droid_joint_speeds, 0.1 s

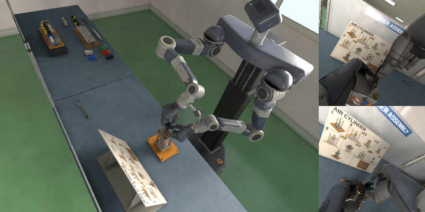R joints 9 96 -99 90 59 -87 100, 516 3 241, -1 0 -100, 96 -27 -1, 19, tips 15 23 125, 15 71 125, 6 43 74, -10 41 66, -21 39 60. L joints 79 9 -106 107 -2 -35 87, 513 8 186, 43 -80 -42, -88 -47 1, 3, tips 16 -34 124, 16 -58 125, 6 -45 62, -10 -43 56, -22 -42 51. Torso joints 642. Base. Camera 998 441 1122, -44 -48 -76, -82 57 11

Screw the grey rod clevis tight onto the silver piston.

[0.61, -0.03, 0.05, 0.50, -0.20, 0.93, -1.26, 0.80, 0.000, 0.000, 0.000, 0.000, 0.000, 0.000, 0.000, 0.000, 0.000, 0.000, 0.000, 0.000, 0.000, 0.000, 0.000, -0.01, -0.02, 0.01, 0.00, -0.01, -0.01, -0.01, 1.00, -0.020, 0.051, 0.032, -0.017, -0.059, 0.039, 0.000, 0.000, 0.000, 0.000, 0.000, 0.000, 0.000, 0.000, 0.000, 0.000, 0.000, 0.000, 0.00]
